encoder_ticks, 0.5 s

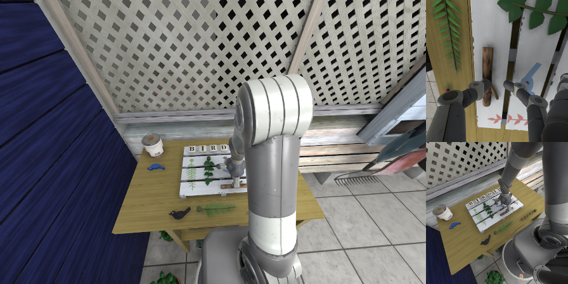R joints -21 20 -21 133 4 37 -21, 430 11 78, -4 0 -100, 100 1 -4, 26, tips 0 -25 174, 30 125 157, 0 24 178, -30 124 157. Torso joints 901. Base. Camera 17 152 810, 70 -4 -71, -6 -100 0
1806,2271,1805,3560,2094,2466,1810,26,0,-25,174,30,125,157,0,24,178,-30,124,157,901,0,0,2048

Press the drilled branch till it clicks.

1817,2220,1789,3600,2077,2447,1800,39,0,-33,177,30,125,157,0,29,178,-30,124,157,900,0,0,2048
